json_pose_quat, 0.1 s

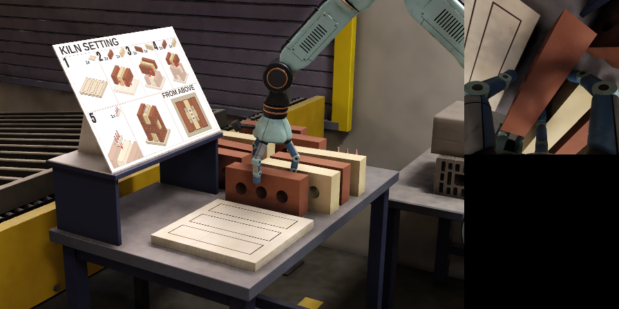R 497 161 94, 12 1 -99, 8 -100 0, 90, tips 0 -53 147, 46 26 146, -46 26 147. Base. Camera -407 1524 633, 57 -77 -29, -80 -60 0
{"arm": {"position": [0.497, 0.161, 0.094], "rotation": [0.000, -0.998, -0.040, -0.058], "gripper": 0.090, "thumb": [0.000, -0.053, 0.147], "index": [0.046, 0.026, 0.146], "middle": [-0.046, 0.026, 0.147]}, "base": [0.000, 0.000, 0.000]}

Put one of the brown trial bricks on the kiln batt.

{"arm": {"position": [0.497, 0.160, 0.093], "rotation": [0.003, -0.997, -0.043, -0.061], "gripper": 0.089, "index": [0.045, 0.026, 0.146], "middle": [-0.043, 0.028, 0.146]}}
